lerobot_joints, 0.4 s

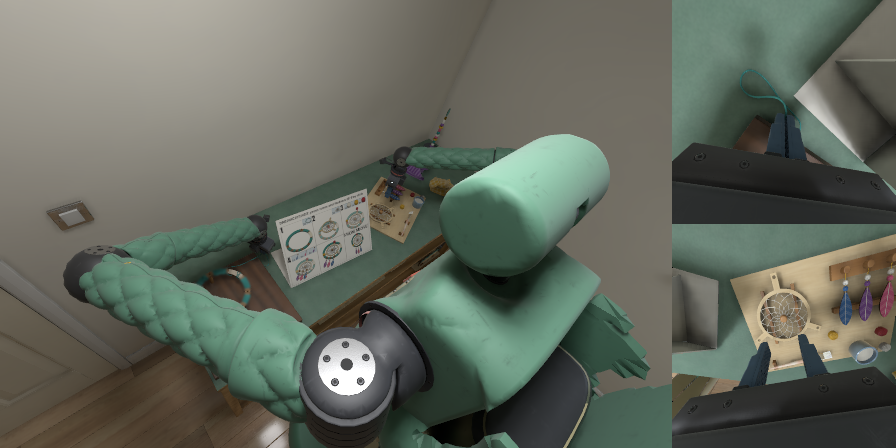R joints 60 79 -86 105 77 -67 5, 620 -585 171, 0 0 -100, 40 -92 0, 40. L joints 76 30 -115 98 68 -49 13, 703 35 54, 9 -19 -98, -91 -42 0, 2. Torso joints 921. Base. Camera 62 371 1130, 42 -49 -76, -61 -78 16
{"right_j1.pos": 60.2, "right_j2.pos": 79.2, "right_j3.pos": -85.7, "right_j4.pos": 105.3, "right_j5.pos": 77.2, "right_j6.pos": -67.3, "right_j7.pos": 4.8, "right_grip.pos": 36, "left_j1.pos": 75.9, "left_j2.pos": 30.2, "left_j3.pos": -115.2, "left_j4.pos": 98.2, "left_j5.pos": 67.6, "left_j6.pos": -48.6, "left_j7.pos": 12.8, "left_grip.pos": 2, "t1.pos": 920.8, "forward.pos": 0.0, "left.pos": 0.0, "turn_left.pos": 0.0}

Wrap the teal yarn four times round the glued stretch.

{"right_j1.pos": 60.2, "right_j2.pos": 79.2, "right_j3.pos": -85.7, "right_j4.pos": 105.3, "right_j5.pos": 77.2, "right_j6.pos": -67.3, "right_j7.pos": 4.8, "right_grip.pos": 36, "left_j1.pos": 76.0, "left_j2.pos": 30.1, "left_j3.pos": -115.1, "left_j4.pos": 98.3, "left_j5.pos": 67.6, "left_j6.pos": -48.8, "left_j7.pos": 13.0, "left_grip.pos": 3, "t1.pos": 920.8, "forward.pos": -0.1, "left.pos": 0.0, "turn_left.pos": 0.0}
